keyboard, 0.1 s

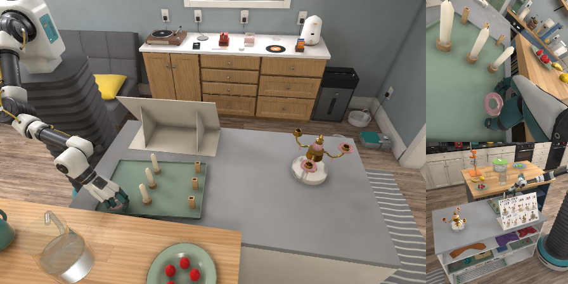R -386 773 522, 0 100 0, 93 0 -37, 67, tips 15 6 125, 24 87 126, 6 87 125, -10 40 66, -21 39 60. Base. Camera 798, -2 68 74, 100 3 0

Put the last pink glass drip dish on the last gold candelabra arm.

-
